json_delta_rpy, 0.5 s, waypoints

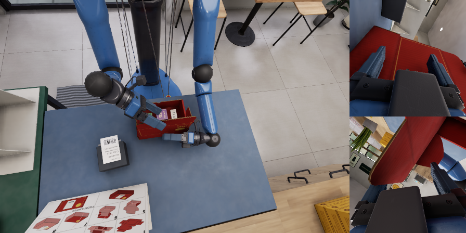R 533 -29 284, 43 76 -49, -76 1 -65, 94. L 573 -2 109, -20 -98 3, 18 -1 98, 92. Base. Camera 710 -69 843, -29 16 -94, 18 98 11

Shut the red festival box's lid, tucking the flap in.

{"right": {"position": {"x": -0.2, "y": 0.3, "z": -0.1}, "grip": 0.60}, "left": {"position": {"x": 0.0, "y": 0.4, "z": 0.1}}}
